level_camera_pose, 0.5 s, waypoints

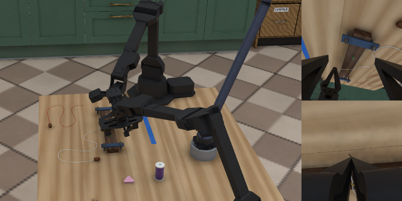R -76 1045 1662, 1 100 3, 14 3 -99, 0. L -72 992 1506, -13 85 52, -92 9 -37, 66. Camera 1888, 2 49 87, 100 -5 0
R481761665501600503514503401000 L482748626487585552408509463066

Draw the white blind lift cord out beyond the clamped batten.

R483761666501600503514503401000
